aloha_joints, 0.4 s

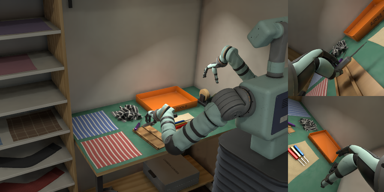R joints 47 28 -15 116 84 -146 96, 504 -168 289, 0 0 -100, 100 0 0, 81, tips 13 -10 103, 18 89 104, 3 90 105. L joints 32 27 -32 86 16 -60 64, 597 184 66, 30 0 -95, -95 0 -30, 11, tips 13 -28 104, 18 -51 105, 4 -52 105. Torso joints 284. Base. Camera -649 1158 1013, 72 -53 -44, -59 -81 2
[0.554, 0.477, -0.559, 1.497, 0.282, -1.050, 1.109, 0.14, 0.013, -0.028, 0.104, 0.018, -0.051, 0.105, 0.004, -0.052, 0.105, 0.820, 0.481, -0.264, 2.026, 1.458, -2.544, 1.668, 1.00, 0.013, -0.010, 0.103, 0.018, 0.089, 0.104, 0.003, 0.090, 0.105, 0.284, 0.000, 0.000, 0.000]

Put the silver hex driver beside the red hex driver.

[0.627, 0.357, -0.595, 1.464, 0.365, -1.209, 1.107, 0.00, 0.015, -0.044, 0.098, 0.017, -0.040, 0.101, 0.004, -0.046, 0.103, 0.820, 0.481, -0.263, 2.027, 1.459, -2.545, 1.668, 1.00, 0.013, -0.010, 0.103, 0.018, 0.089, 0.104, 0.003, 0.090, 0.105, 0.284, 0.000, 0.000, 0.000]
